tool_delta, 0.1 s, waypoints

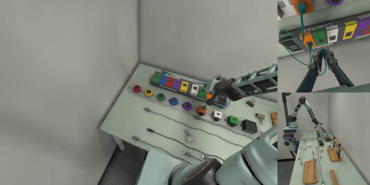R 415 587 462, 21 74 64, -94 -2 33, 14. Base. Camera 725, 0 82 58, 100 0 0

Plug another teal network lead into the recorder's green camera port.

R503501531506494505486 B500500500
